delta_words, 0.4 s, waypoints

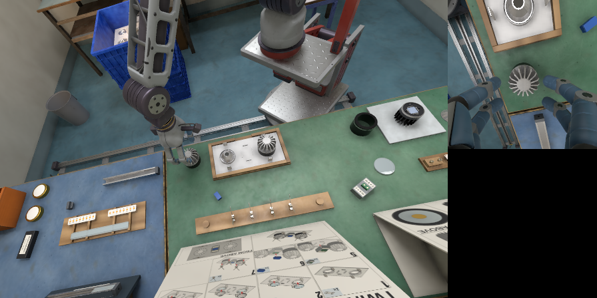R -228 570 319, 0 100 0, -5 0 -100, 61, tips 18 -38 146, 18 38 146, -18 38 146, -18 -38 146. Base. Camera 655, -15 87 47, 99 17 0

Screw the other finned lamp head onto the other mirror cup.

R right 2 down 28 near 4 ccw 14 close 1t500500500i500500500m500500500r500500500 B500500500
